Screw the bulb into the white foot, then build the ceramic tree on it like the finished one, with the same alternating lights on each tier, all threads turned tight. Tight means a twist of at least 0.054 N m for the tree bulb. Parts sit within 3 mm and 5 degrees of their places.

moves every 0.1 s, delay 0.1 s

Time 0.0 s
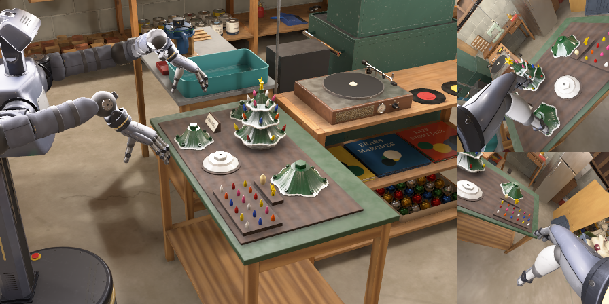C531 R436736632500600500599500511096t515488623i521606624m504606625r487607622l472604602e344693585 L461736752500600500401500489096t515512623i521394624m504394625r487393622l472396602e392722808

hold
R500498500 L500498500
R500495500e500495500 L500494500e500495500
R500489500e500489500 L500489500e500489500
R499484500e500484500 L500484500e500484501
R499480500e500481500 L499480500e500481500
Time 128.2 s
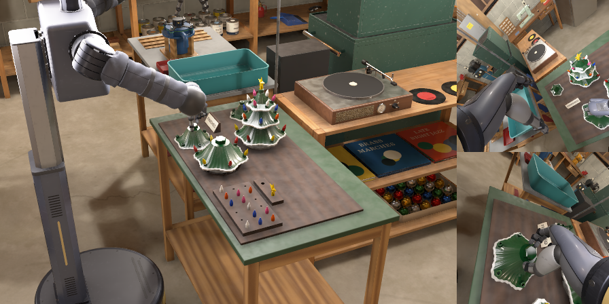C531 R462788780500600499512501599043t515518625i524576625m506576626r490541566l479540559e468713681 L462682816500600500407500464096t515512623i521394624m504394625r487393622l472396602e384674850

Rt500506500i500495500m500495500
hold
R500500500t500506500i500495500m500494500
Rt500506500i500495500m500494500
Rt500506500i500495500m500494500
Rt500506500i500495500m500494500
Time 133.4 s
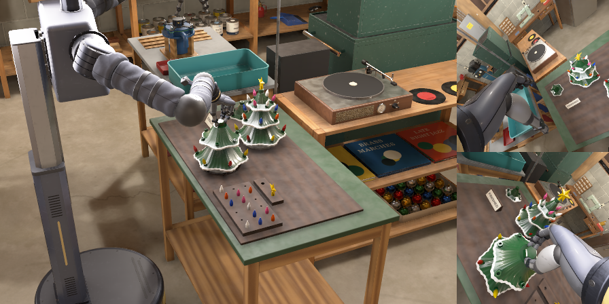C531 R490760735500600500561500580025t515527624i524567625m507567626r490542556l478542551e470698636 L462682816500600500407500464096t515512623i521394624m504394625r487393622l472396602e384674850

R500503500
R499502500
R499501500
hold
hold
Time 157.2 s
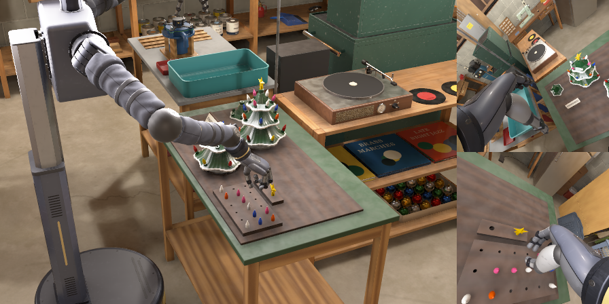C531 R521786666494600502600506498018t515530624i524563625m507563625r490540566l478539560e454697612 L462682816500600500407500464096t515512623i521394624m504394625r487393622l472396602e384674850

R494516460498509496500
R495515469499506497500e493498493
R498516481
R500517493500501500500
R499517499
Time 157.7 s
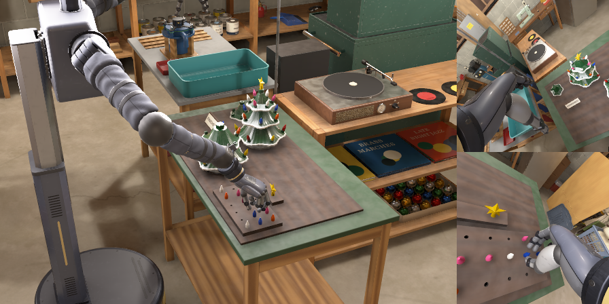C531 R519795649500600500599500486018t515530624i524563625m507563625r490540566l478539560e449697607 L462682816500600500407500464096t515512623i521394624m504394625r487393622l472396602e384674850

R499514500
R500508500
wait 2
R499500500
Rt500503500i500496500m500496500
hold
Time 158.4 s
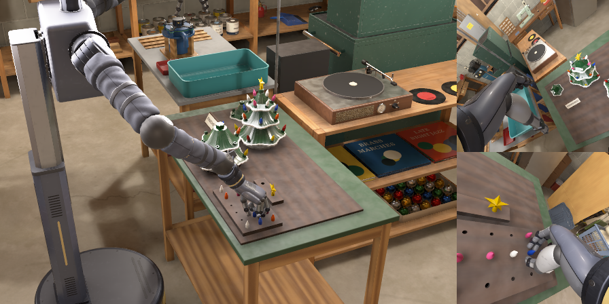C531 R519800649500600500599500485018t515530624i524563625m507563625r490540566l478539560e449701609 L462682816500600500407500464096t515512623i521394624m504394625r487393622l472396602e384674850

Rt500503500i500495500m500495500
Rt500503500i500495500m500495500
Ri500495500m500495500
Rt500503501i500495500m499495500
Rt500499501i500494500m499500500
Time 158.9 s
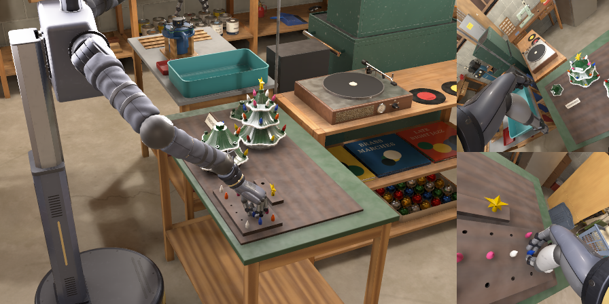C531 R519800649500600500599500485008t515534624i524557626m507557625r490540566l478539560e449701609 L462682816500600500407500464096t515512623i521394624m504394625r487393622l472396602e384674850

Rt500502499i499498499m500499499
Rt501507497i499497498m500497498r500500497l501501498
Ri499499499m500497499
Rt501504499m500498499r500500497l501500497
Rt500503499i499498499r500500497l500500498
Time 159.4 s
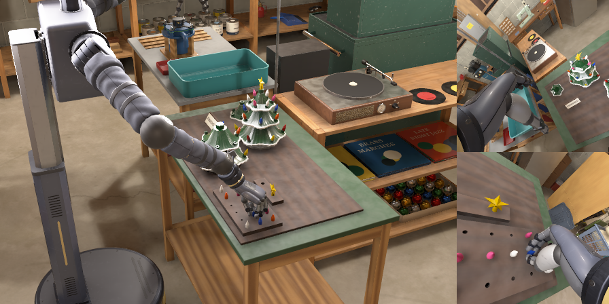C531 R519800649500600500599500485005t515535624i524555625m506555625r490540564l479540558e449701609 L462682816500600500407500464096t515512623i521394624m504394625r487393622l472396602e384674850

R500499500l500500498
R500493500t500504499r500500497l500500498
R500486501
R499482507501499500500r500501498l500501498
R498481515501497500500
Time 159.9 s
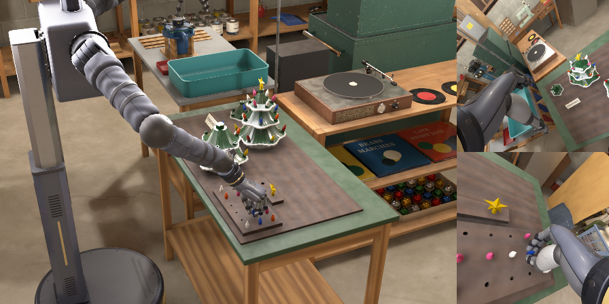C531 R518797649500600500599500486005t515535624i523555625m506555625r490540560l479539555e449699608 L462682816500600500407500464096t515512623i521394624m504394625r487393622l472396602e384674850

R496480527503493501500
R494480538505490502500
R494479545507488502500
R493479548507487503500
R492479550507486503500e512496509
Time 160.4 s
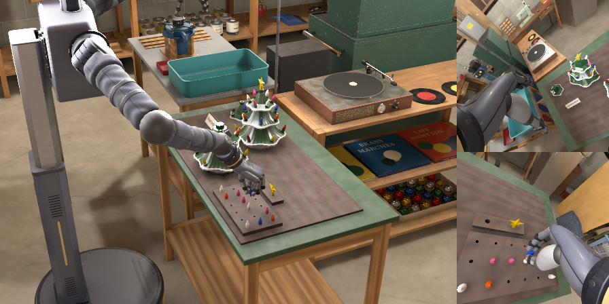C531 R516786665497600507600503500005t515535624i523555625m506555625r490541559l478541554e450696607 L462682816500600500407500464096t515512623i521394624m504394625r487393622l472396602e384674850

R492480551507486504500
R493481550506487504500
R492482550506487504500r500501499
R493482550506486504500
R493482551506486505500e518499521
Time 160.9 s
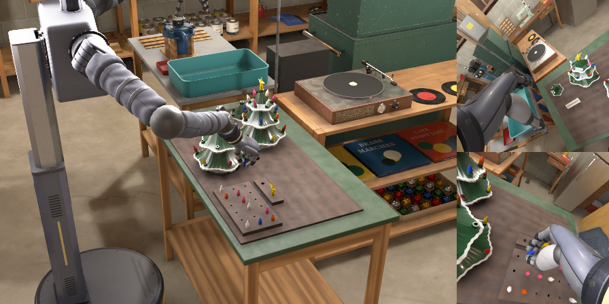C531 R511776693487598517596508526005t515535624i523555625m506555625r490541559l478541554e457695614 L462682816500600500407500464096t515512623i521394624m504394625r487393622l472396602e384674850

R493484549506488505500l500500499e519499524
R493487546505489504500
R493491537503492503500
R494495527502495502500
R496502515
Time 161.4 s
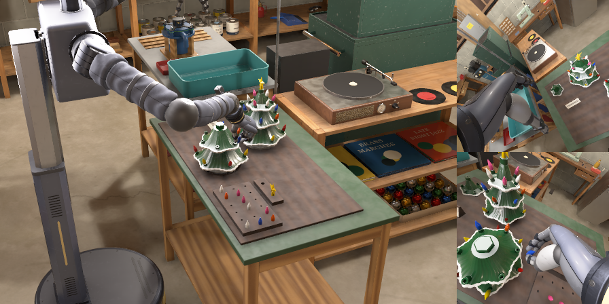C531 R507768719475594522588512547005t515535624i523555625m506555625r490542558l478541553e465696626 L462682816500600500407500464096t515512623i521394624m504394625r487393622l472396602e384674850

R497508506
R498507501
R499502500
hold
hold
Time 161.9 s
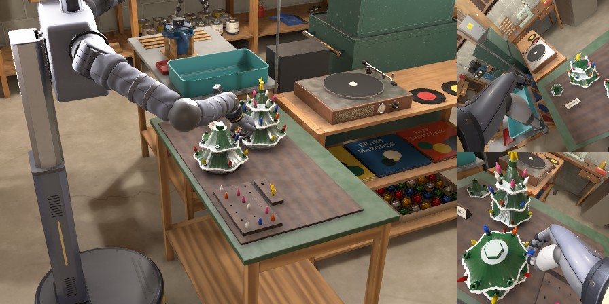C531 R505770723474594522587512549005t515535624i523555625m506555625r490542558l478541553e466698629 L462682816500600500407500464096t515512623i521394624m504394625r487393622l472396602e384674850

R499502500
R499503500500500501500
R499505501
R498506501
hold
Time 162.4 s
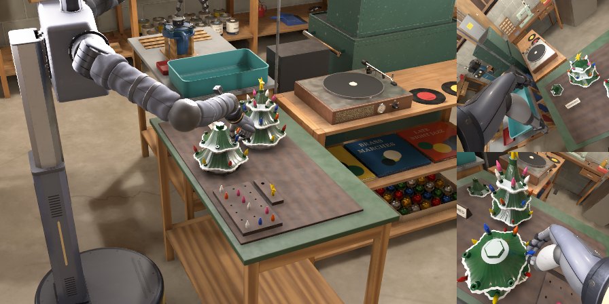C531 R505771723473594522586513549005t515535624i523555625m506555625r490542558l478541553e466699629 L462682816500600500407500464096t515512623i521394624m504394625r487393622l472396602e384674850

hold
R500500500
hold
hold
R499501501
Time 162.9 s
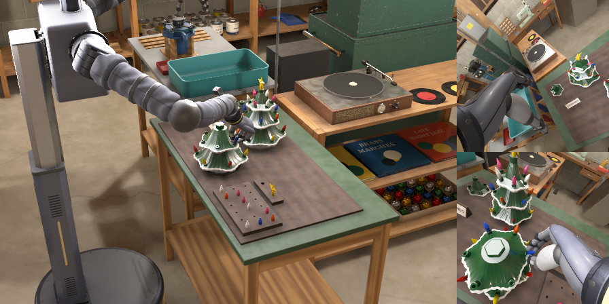C531 R504772723473594522586513548005t515535624i523555625m506555625r490542558l478541553e466699630 L462682816500600500407500464096t515512623i521394624m504394625r487393622l472396602e384674850

R499503501
R499504501
R498504501t500505498i500498499
hold
Rr500500499
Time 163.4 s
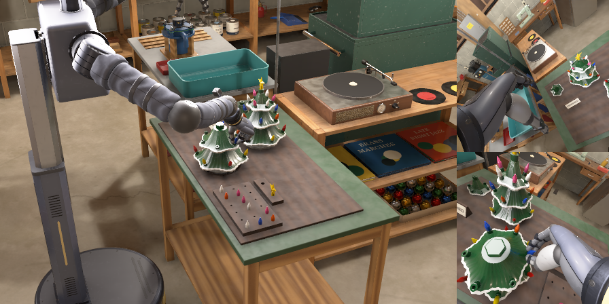C531 R504773724473594522587513548005t515535623i524555625m506555625r490542558l478541553e466700630 L462682816500600500407500464096t515512623i521394624m504394625r487393622l472396602e384674850

Rt500506499i499497499l501501499
Rr500501499
Rl500501499
hold
Rt500504499i500498500
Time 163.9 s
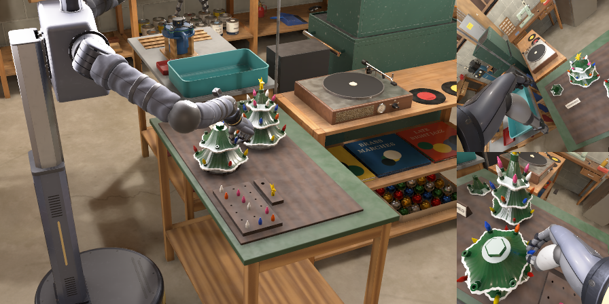C531 R504773724473594522586513548004t515536624i524556625m506555625r490543557l478542552e466700630 L462682816500600500407500464096t515512623i521394624m504394625r487393622l472396602e384674850

R500501500t500501500i500499500m500499500
R500500500t500499500i500501500m500501500
Rt500498500i500502500m500502500
R500499500t500496500i500504500m500504500
Rt500496500i500504500m500504500
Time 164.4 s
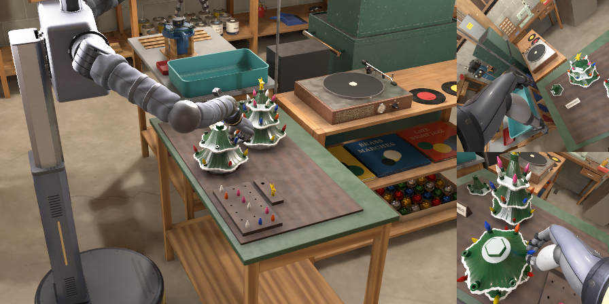C531 R504773724473594522586513548008t515534624i524557626m506557625r490543557l478542552e466700630 L462682816500600500407500464096t515512623i521394624m504394625r487393622l472396602e384675850

R501498499t500498500
R501498499i500504500m500503500r500499502l501498502
R501495499t500499500m500503500r500497504l500499502
R503490498r500497504l501498505
R505485495r500497504
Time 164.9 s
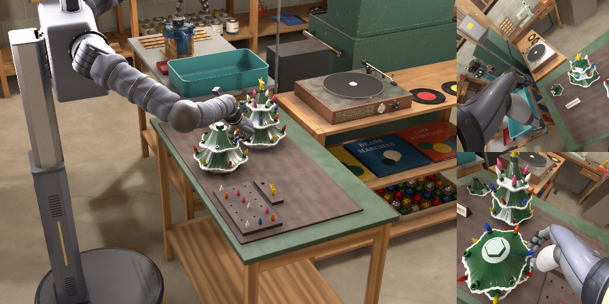C531 R504772723473594522586513548016t515531624i524563626m506562625r490541560l478540553e466699630 L462682816500600500407500464096t515512623i521394624m504394625r487393622l472396602e384674850

R504485490499501499500r500500502
R501489483498502498500r500500502l500500502e496489487
R496500472497505496500r500500502l500500502e490492480
R492511462495509495500r500500502
R489520457494511494500r500500502l500500502
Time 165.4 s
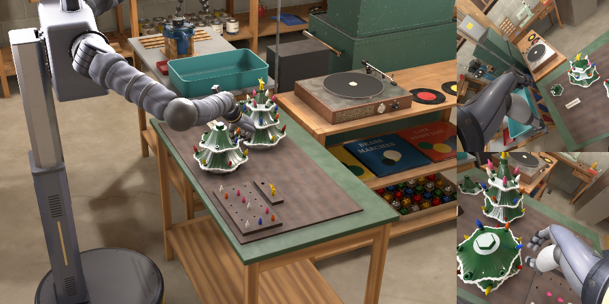C531 R505768713479596520590511543018t515531624i524563626m507563625r490539564l479539558e464695623 L462682816500600500407500464096t515512623i521394624m504394625r487393622l472396602e384674850

R488524455493511493500r500501501
R487527455492512494500r500501501
R487529457492512494500
R488530459492512494500
R488530461492511495500
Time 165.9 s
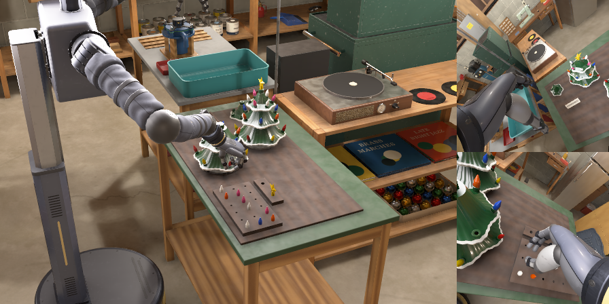C531 R499782689494599510598504521018t515531624i524563626m507563625r490540566l479539560e453698611 L462682816500600500407500464096t515512623i521394624m504394625r487393622l472396602e384674850

R490527467493509496500
R492523475494506497500e495505498
R495520486497503499500
R498518495499501500500
R500517498
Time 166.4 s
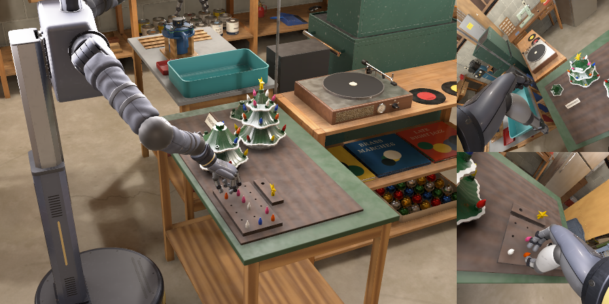C531 R495796675500600500600500508018t515531624i524563626m507563625r490540566l479539560e448702609 L462682816500600500407500464096t515512623i521394624m504394625r487393622l472396602e384674850

R500514499
R500507501
hold
R499500500
hold
Rt500504501i500495500m500496501
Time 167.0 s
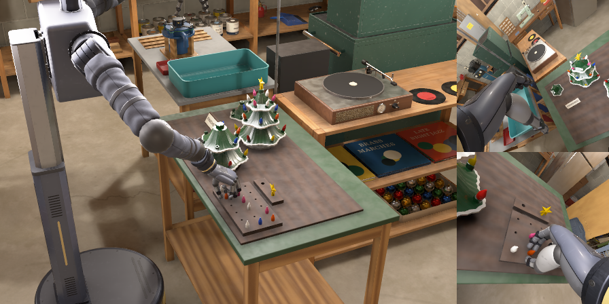C531 R495800675500600500600500508018t515531624i524563625m507563625r490540566l479539560e448705610 L462682816500600500407500464096t515512623i521394624m504394625r487393622l472396602e384674850

hold
Rt500504500i500494500m500495500
Rt500506500i500494500m500494500
Rt500506500i500494500m500494500
Rt500506500i500494500m500494500
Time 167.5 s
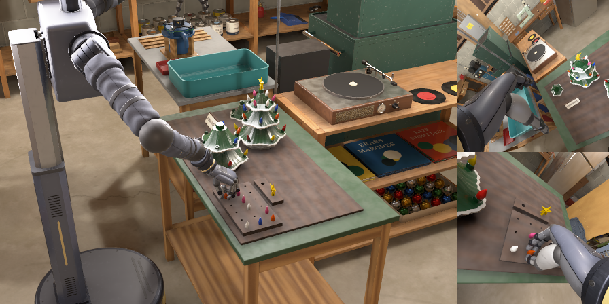C531 R495800675500600500600500508007t515535625i524556626m507557626r490540566l479539560e448705610 L462682816500600500407500464096t515512623i521394624m504394625r487393622l472396602e384674850

Rt501505498i499498499m500498498
Rt501509496i498497498m499497497r500500498l500500498
Rt501510496r500500497l501500497
Rt501509497i499496498
R500499500r500500497l501501497
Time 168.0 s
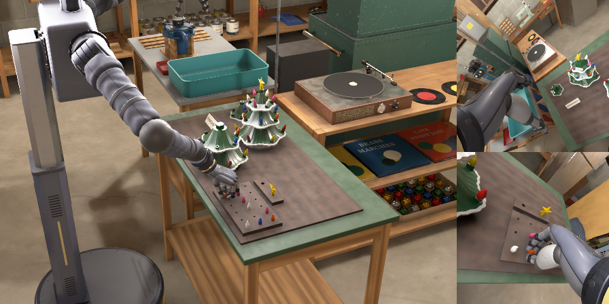C531 R495800675500600500600500508004t515537624i524555626m506556625r491540563l479539558e448705610 L462682816500600500407500464096t515512623i521394624m504394625r487393622l472396602e384674850

R501493500t501507498r500500497
R501486501
R499483505501499499500r499500497l500500498
R497482511502497498500
R495479519504494497500
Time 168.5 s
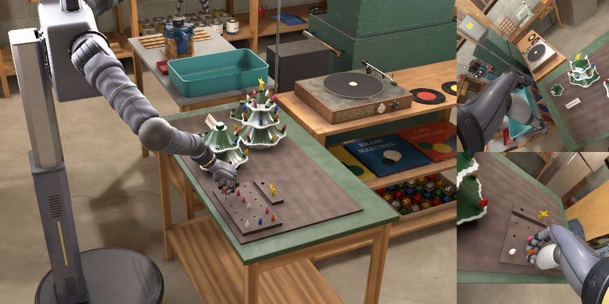C531 R495794676501600501600499510004t515537624i524555625m506556625r490540559l479540554e448702609 L462682816500600500407500464096t515512623i521394624m504394625r487393622l472396602e384674850

R493475528507490496500t500507498r500501498l500501498
R492472535509488495500e502493498
R491470538510487495500
R491470540511486496500
R491472540511486497500r500502499
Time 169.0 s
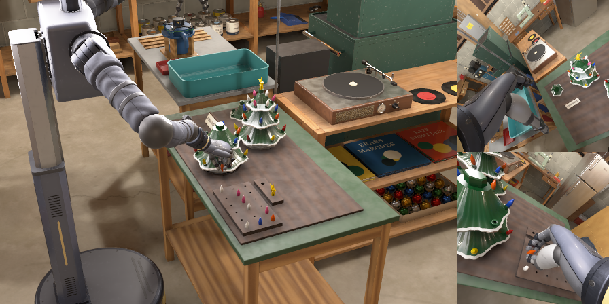C531 R491779694507598517595488529004t515537624i524555625m506556625r490541557l478541552e448699608 L462682816500600500407500464096t515512623i521394624m504394625r487393622l472396602e384674850

R491474538511487497500
R492478534510489498500
R494485528507492499500
R497492521504495499500
R499501512
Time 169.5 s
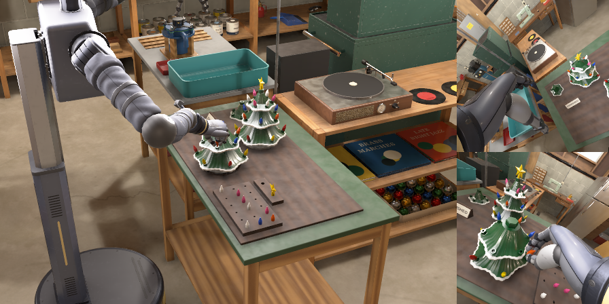C531 R487768714506594534587479545004t515537624i524555625m506556625r490543556l478541552e451701611 L462682816500600500407500464096t515512623i521394624m504394625r487393622l472396602e384674850

R500507506e504504505
R500506501
R500502500
hold
hold
R499501501
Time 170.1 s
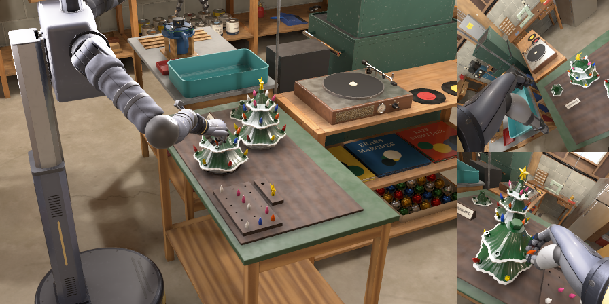C531 R487770715506594534587478545004t515537624i524555625m506556625r490543556l478541552e452702612 L462682816500600500407500464096t515512623i521394624m504394625r487393622l472396602e384674850

R499502501
R500504502501500500500
R500506502
R500505501
hold
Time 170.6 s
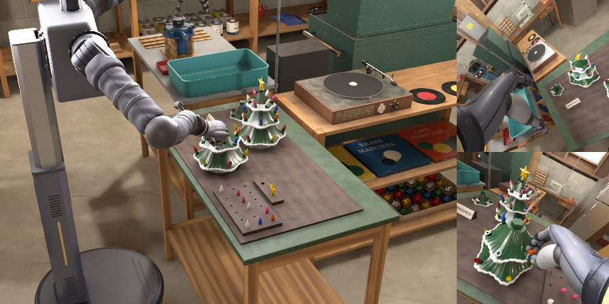C531 R486771716506593535587478545004t515537624i524555625m506556625r490543556l478541552e452704613 L462682816500600500407500464096t515512623i521394624m504394625r487393622l472396602e384674850

hold
hold
R500501500
R500503501
R500504502
R500504502
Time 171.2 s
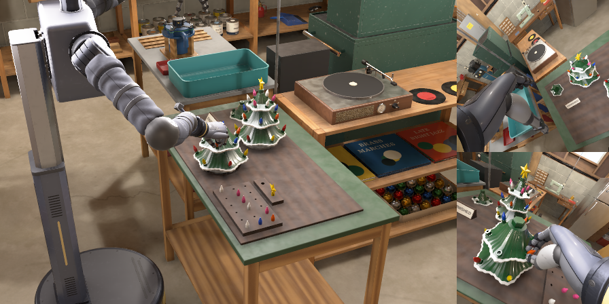C531 R486773716506593535587478545004t515537624i524555625m506556625r490543556l478541552e452705613 L462682816500600500407500464096t515512623i521394624m504394625r487393622l472396602e384675850

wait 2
Rt500505498i499497499m500497499
R500500500t500502500i500499500m500499500
Rt500499500i500501500m500501500
R500499499t500498500i500502500m500502500
Rt500497500i500503500m500503500
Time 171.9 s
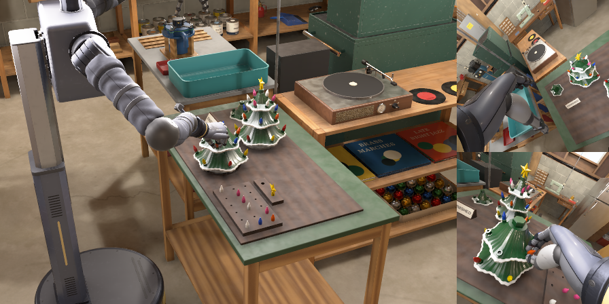C531 R487773717506593535587478545006t515536625i524556626m506557625r490543556l478541552e452705614 L462682816500600500407500464096t515512623i521394624m504394625r487393622l472396602e384675850

R500499500t500496500i500504500m500504500
R500498500t500496500i500506500m500505500r500499502l500499503
R500496499r500498506
R499491496r500499505
R499486494r500499503l501498503
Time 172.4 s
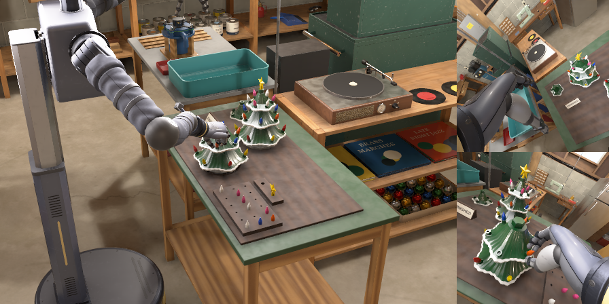C531 R486772716505593535587478545017t514531624i524562625m506563625r490541560l478540554e452704613 L462682816500600500407500464096t515512623i521394624m504394625r487393622l472396602e384675850

R502487491r500500502l501498503
R504492487499501501500r500500502
R509500478497504501500r500500502l500500502
R514506470496507501500r500500502
R518511462495511501500r500500502
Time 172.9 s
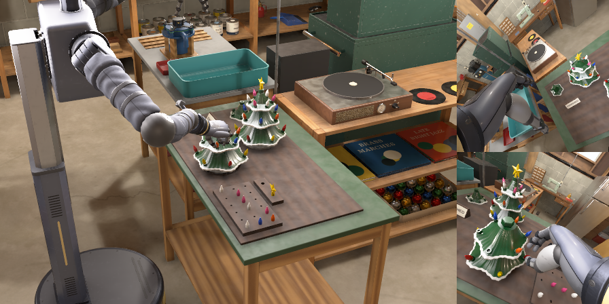C531 R489768708506594532589480542017t514531624i524563625m506563625r490541564l479538558e450699609 L462682816500600500407500464096t515512623i521394624m504394625r487393622l472396602e384674850

R520513457494513501500l500501501e493489490
R521514455494513502500e495489492
R522515455494514503500e495492493
R522516455494514503500e496494495
R522515456494513503500
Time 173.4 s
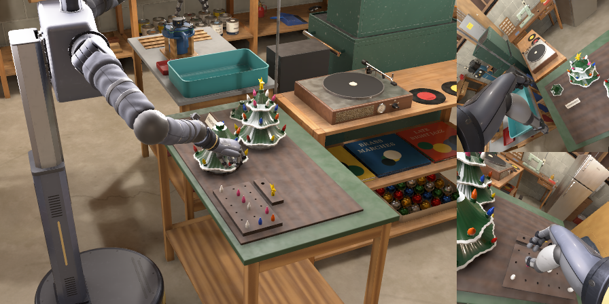C531 R502777681509598519598488518017t514531624i524563625m506563625r490541565l479539559e446693603 L462682816500600500407500464096t515512623i521394624m504394625r487393622l472396602e384674850

R522516455493513503500
R522516455493514503500
R522516456494514504500
R522517456495514504500
R522517457495513504500
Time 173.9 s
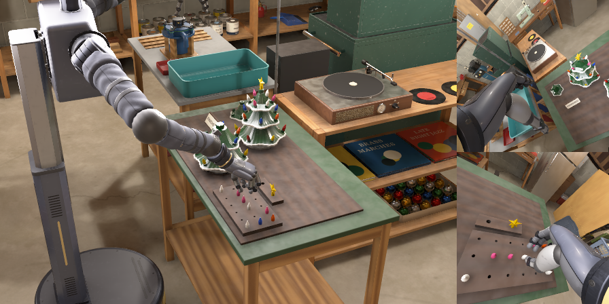C531 R513785659506600507600495496017t514531624i524563625m506563625r490541565l479539559e445693602 L462682816500600500407500464096t515512623i521394624m504394625r487393622l472396602e384674850

R521517459495512504500
R518515465496510503500e508503507
R514513473498507502500
R509513484499503501500
R503516492
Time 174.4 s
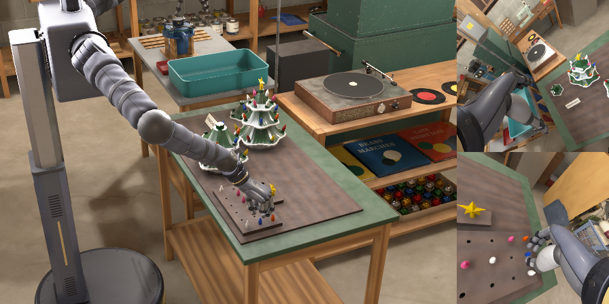C531 R523793640500600501598500478017t514531624i524563625m506563625r490541565l479539559e448695605 L462682816500600500407500464096t515512623i521394624m504394625r487393622l472396602e384675850

R500516498499500500500
R499513499
R500507501
R500502500
hold
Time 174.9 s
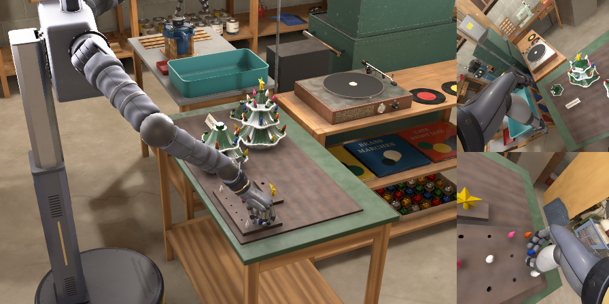C531 R523800639500600500598500478017t514531624i524563625m506563625r490541565l479539559e449699608 L462682816500600500407500464096t515512623i521394624m504394625r487393622l472396602e384674850

Rt501500500
Rt501504500i500495500m501496500
Rt500505500m501495500
Rt500505500i500494500m500495500
Rt500505500i500494500m500495500
Rt500505500i500494500m500495500
Rt500500499i499493500m500495500
